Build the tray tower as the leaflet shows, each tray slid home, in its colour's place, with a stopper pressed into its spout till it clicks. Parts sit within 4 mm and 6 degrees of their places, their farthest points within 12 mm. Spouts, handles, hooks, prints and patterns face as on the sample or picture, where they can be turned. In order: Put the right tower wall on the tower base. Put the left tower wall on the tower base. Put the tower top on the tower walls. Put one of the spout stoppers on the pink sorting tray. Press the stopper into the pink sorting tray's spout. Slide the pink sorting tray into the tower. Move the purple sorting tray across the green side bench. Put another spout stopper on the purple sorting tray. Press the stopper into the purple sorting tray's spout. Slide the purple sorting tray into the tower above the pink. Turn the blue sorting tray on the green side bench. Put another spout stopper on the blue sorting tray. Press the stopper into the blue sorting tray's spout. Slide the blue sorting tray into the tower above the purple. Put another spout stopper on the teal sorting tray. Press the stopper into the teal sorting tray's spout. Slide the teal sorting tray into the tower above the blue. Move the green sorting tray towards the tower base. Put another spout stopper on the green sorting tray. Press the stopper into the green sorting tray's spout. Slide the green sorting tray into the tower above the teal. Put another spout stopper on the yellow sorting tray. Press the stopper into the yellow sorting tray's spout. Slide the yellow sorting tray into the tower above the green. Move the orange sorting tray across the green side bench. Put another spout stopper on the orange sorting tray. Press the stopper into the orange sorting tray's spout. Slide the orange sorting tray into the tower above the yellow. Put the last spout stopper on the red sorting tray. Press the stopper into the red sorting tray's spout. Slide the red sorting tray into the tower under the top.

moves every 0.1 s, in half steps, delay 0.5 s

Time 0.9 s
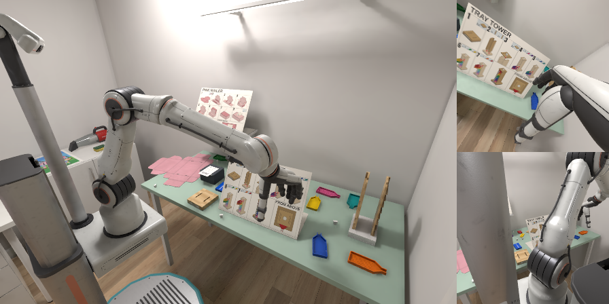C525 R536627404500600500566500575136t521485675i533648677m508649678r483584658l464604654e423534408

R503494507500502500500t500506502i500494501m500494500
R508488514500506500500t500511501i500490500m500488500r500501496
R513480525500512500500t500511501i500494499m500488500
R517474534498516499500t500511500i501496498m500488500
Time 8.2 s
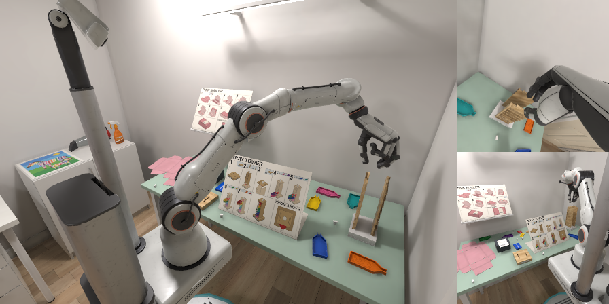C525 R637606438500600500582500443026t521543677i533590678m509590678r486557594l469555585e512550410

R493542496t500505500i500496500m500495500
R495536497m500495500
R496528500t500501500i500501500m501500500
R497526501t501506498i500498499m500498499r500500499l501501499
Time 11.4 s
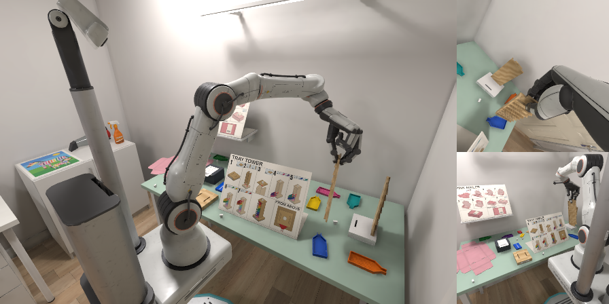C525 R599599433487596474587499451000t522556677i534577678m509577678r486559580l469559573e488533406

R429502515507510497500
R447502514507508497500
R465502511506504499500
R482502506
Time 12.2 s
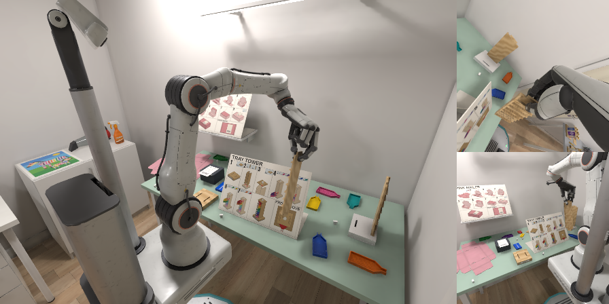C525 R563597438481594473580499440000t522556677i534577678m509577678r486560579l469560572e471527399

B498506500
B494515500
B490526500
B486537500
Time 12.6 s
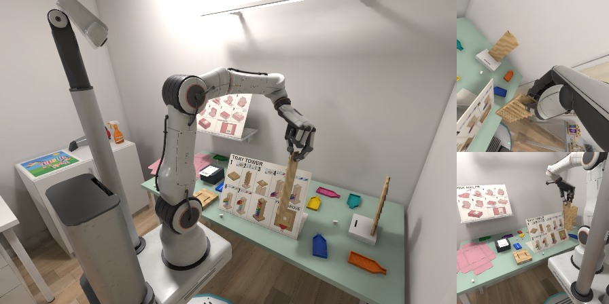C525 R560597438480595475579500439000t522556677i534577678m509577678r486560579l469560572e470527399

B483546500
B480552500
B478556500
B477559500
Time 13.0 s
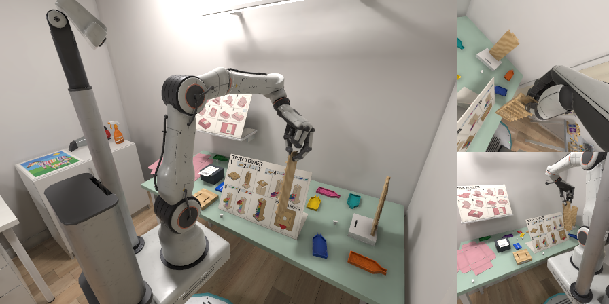C525 R557597440480595475579501439000t522556677i534577678m509577678r486560579l469560572e464527401

B477561500
B478560500
B479555500
B481549500
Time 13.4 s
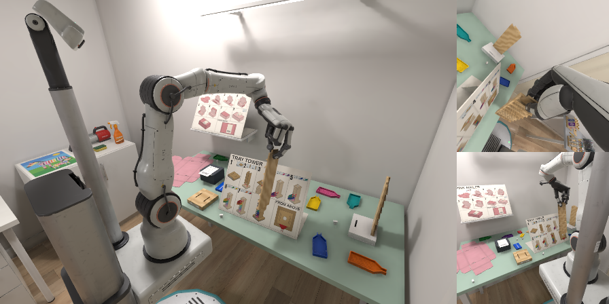C525 R535597448480595475579500439000t522556677i534577678m509577678r486560579l469560572e442527410

B484543500
B487535500
B491525500
B495514500
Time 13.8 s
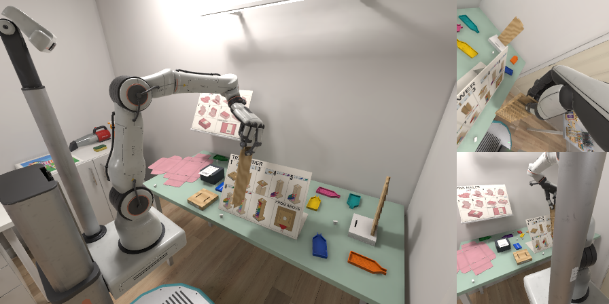C525 R508597458480595475579500439000t522556677i534577678m509577678r486560579l469560572e415527419

hold
hold
hold
hold
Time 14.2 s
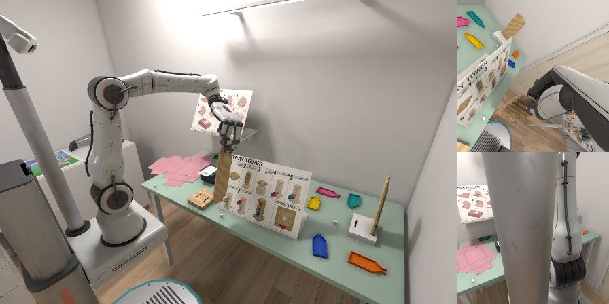C525 R490597465481595474579500439000t522556677i534577678m509577678r486560579l469560572e399527425

hold
hold
hold
R487504509504500498500
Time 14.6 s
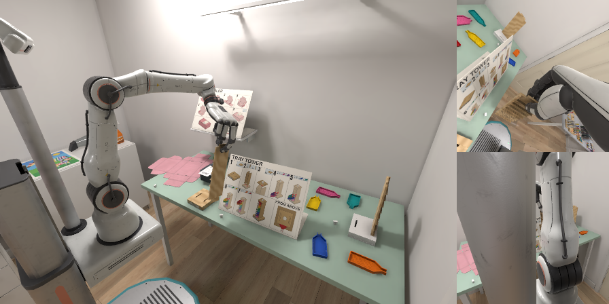C525 R489597465480595475579500439000t522556677i534577678m509577678r486560579l469560572e399527426

R474512519506500494500
R458518530509500494500
R448522538513500491500
R438524546514500490500
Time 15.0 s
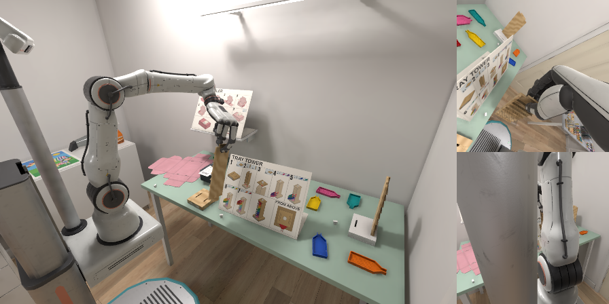C525 R489597465480595475579500439000t522556677i534577678m509577678r486560579l469560572e398527426

R432526549516502489500
R432530552516502489500
R434532549516500489500
R446536542515500491500
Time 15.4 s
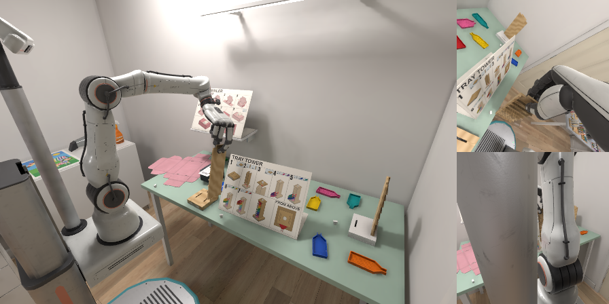C525 R484600470483596478579500439000t522556677i534577678m509577678r486560579l469560572e396527424

R458536530513500494500
R474534519509500496500
R486526508507500497500
R494514501506500499500
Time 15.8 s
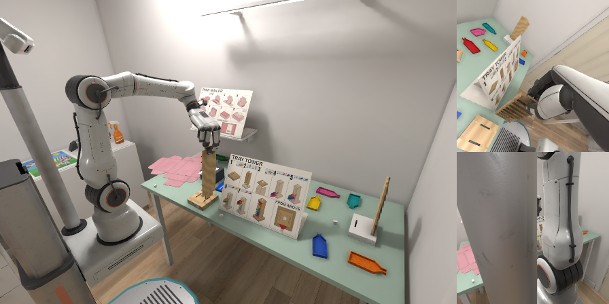C525 R468607483494599490578499438000t522556677i534577678m509577678r486560579l469560572e388525419

hold
R501498498
hold
hold
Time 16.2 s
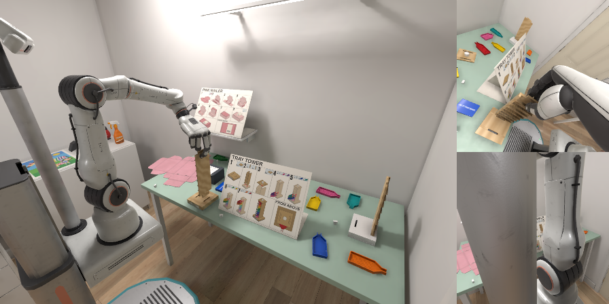C525 R460615490500600498578499438000t522556677i534577678m509577678r486560579l469560572e387525417

hold
R502498497
hold
hold
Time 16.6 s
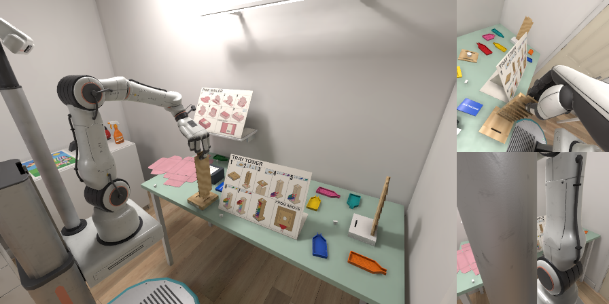C525 R460617490500600500578500438000t522556677i534577678m509577678r486560579l469560572e387525417

R501498498
hold
hold
R497504501498500499500
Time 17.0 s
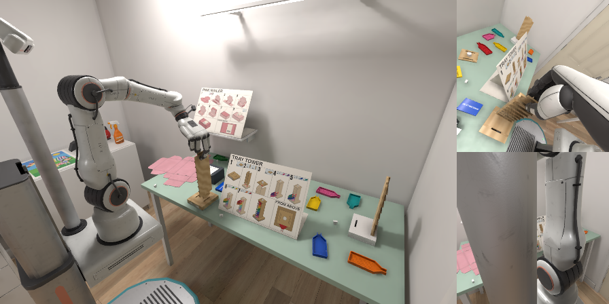C525 R460617490500600500578500438000t522556677i534577678m509577678r486560579l469560572e387525417

R496508502495498497500
R495510504495498497500
R494510501497498498500
R496510500497498498500
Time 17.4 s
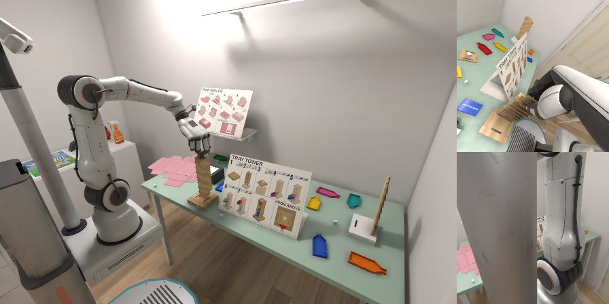C525 R460617490500600500578500438000t522556677i534577678m509577678r486560579l469560572e387525417

R498508499
hold
hold
hold
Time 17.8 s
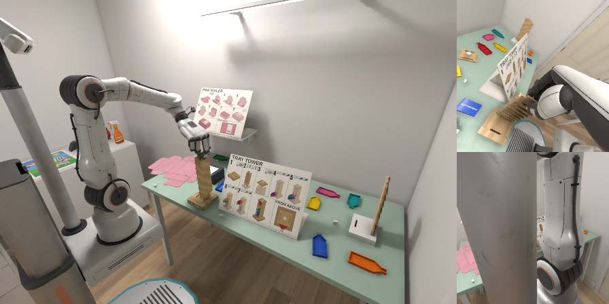C525 R460618491501600497579497439000t522556677i534577678m509577678r486560579l469560572e387525419

R503492499501500503500
R504490500500500504500
R504492498
R501496498
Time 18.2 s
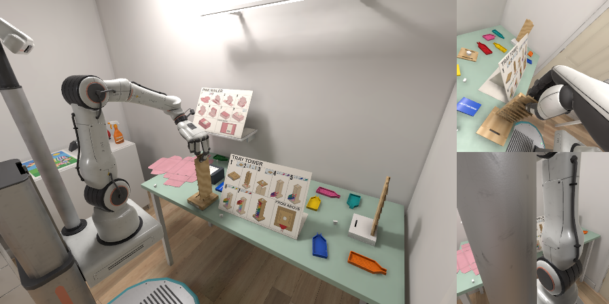C525 R459620491502600496579495439000t522556677i534577678m509577678r486560579l469560572e388525420

hold
hold
R498502499501500498500
R497506498
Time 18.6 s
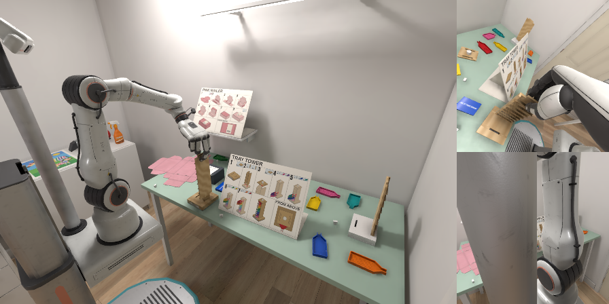C525 R460619491500600495579497439000t522556677i534577678m509577678r486560579l469560572e388525420

R498504496501500498500
R499500497
hold
hold
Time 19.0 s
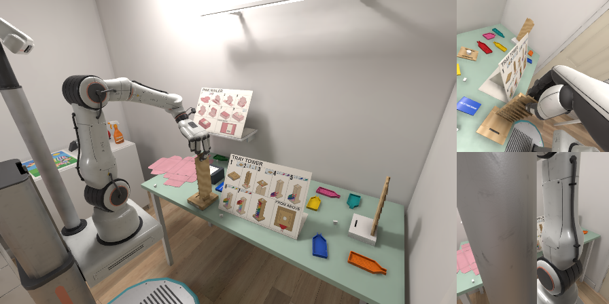C525 R460619491501600496579497439000t522556677i534577678m509577678r486560579l469560572e388525420

R503498499499500502500
R506498499
R506498499
R503498499501500503500
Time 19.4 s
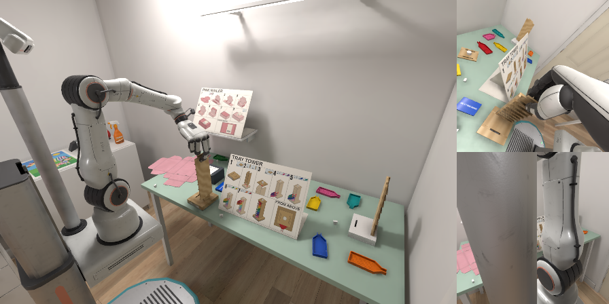C525 R460620491502600496579496439000t522556677i534577678m509577678r486560579l469560572e388525420

R501500498
R501502498
R499504497
R499504497
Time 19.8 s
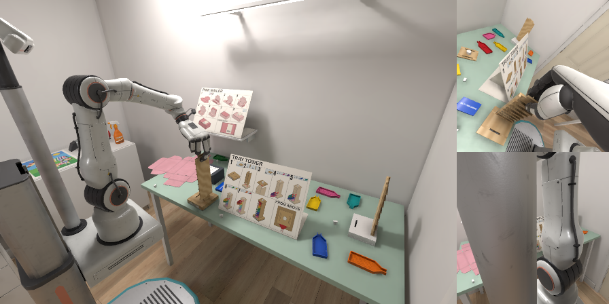C525 R460620491501600495579497439000t522556677i534577678m509577678r486560579l469560572e388525421

hold
hold
R501506498t505536484i496483494m498482491r499501500l501499500
R501512498t506544478i495479491m498478488
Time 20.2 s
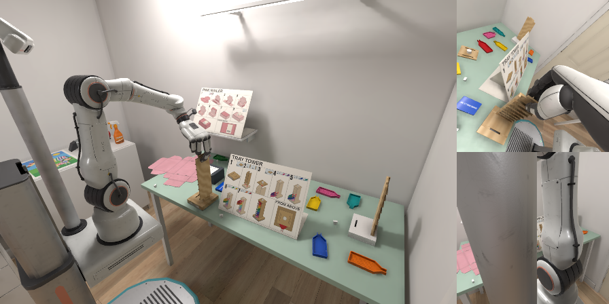C525 R460621491500600496579498439000t522556677i534577678m509577678r486560579l469560572e389525421

R498516499t507545477i495478490m498478487
R498518499m499478487
R499522497t506545477
R499524497
R499526497
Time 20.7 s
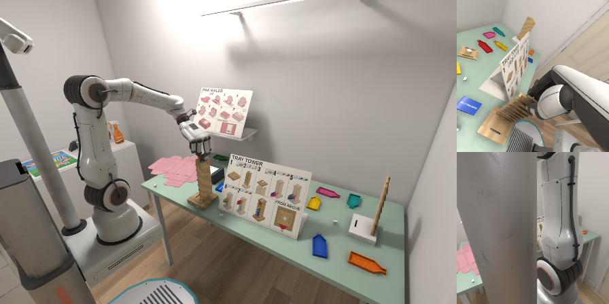C525 R461622491500600496580497439000t521556676i534577678m508576678r485561580l469559572e389525421

R499526497
R498526496
R498524496
R498524499
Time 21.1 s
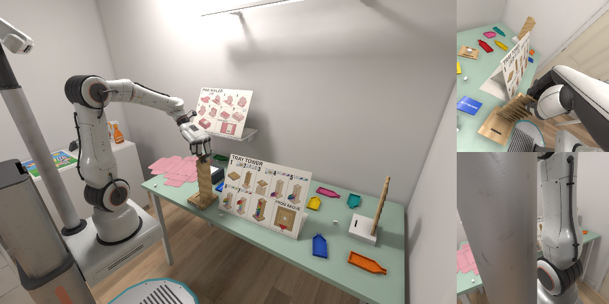C525 R461624491500600496579497439000t523556676i537577678m512576678r485561580l469559572e389526422

hold
Rt504544478m495479489
hold
R499520497t504542480i492480492m495480490r500501499
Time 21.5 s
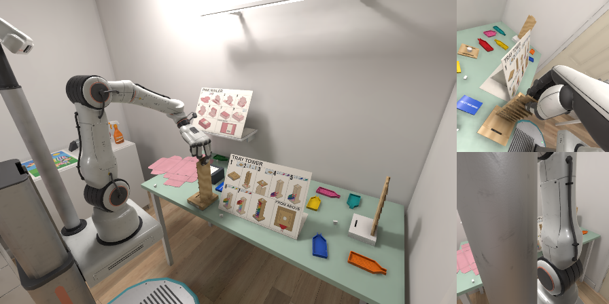C525 R461626491500600496579497439000t523556676i537576678m512576677r485561580l469559572e389526423

R498512499500502500500t503537484i493483493m494483492
R498504499t502526490i496487495m495486494
R498502499t501509497i501495498m499495498r500499500l500501500
R499500497t501500500i502500499m503499499l500500501
Rt501499499i501501499m502501499l500500501
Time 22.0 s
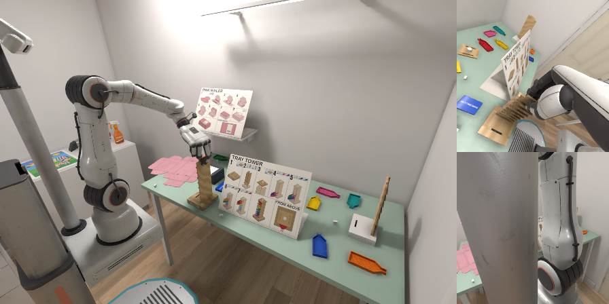C525 R461626491500600496579497439000t523556676i536576678m513576677r485561580l469559572e389526423

Rt500499500i501502500m501501499
Rt500499499i500502500m501502499l501500500
Rt500496500i500505500m500507500r500500502l501499501
Rt499489500i499510500m498511500r500499502l500500504
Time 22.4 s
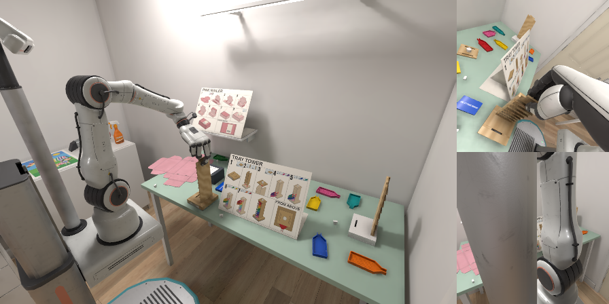C525 R460626491501600496579497439001t523555677i535577678m512577678r486561580l469560572e389526422

Ri498509500r500498508l501497507
Rt499495500m497505500r500498506l501499504
R498496499l502497505
R498486499m498500500r500500503l501498504
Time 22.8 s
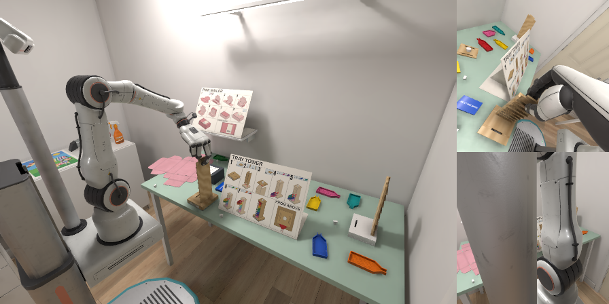C525 R460626491500600496579497439006t523552676i536580678m514580677r486560580l469559573e389526422

R501472498r500500503
R501460498r500500503l500500502
R504454498r500500503l500501502
R516454501r500500503
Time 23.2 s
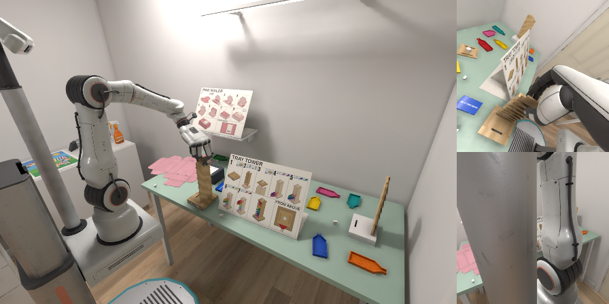C525 R460626491500600496579497439026t522543676i534589678m511590677r486558587l469557579e389526422

R534456502l501500501
R556466504500498500500
R575478509
R579488509502498501500
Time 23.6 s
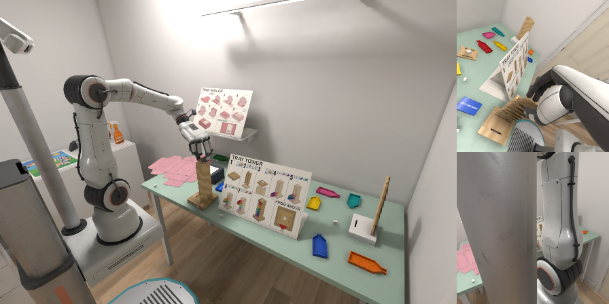C525 R460619491500600496579497439025t521543676i534590678m509590677r486558591l469555583e388525420

R573492508503498499500
R553494505
R536496503
R518500502
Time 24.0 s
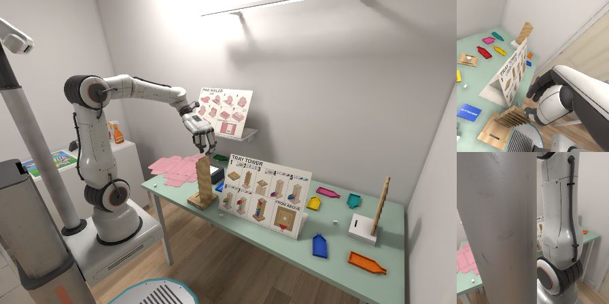C525 R470610492500600496579498439025t521543676i534590678m509590677r486558593l470555585e391526424

hold
R499498497
hold
hold
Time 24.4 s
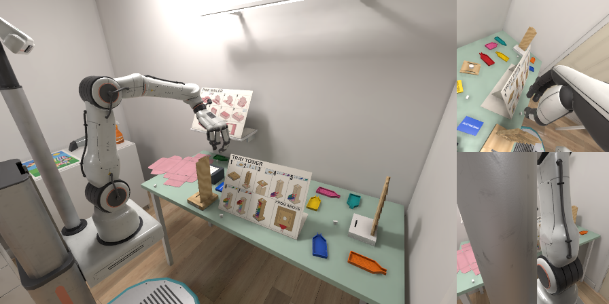C525 R484609494499600497580499440025t521543676i534590678m509590677r486558593l470555585e396527429

hold
B500498500
B502493500
B503486500
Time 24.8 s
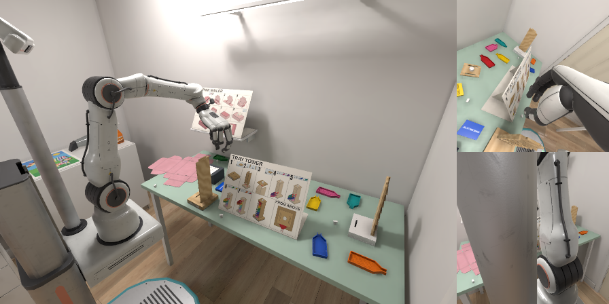C525 R485609495500600497580498440025t521543676i534590678m509590677r486558593l470555585e396527429

B505479500
B507473500
B508466500
B509460500
B511454500
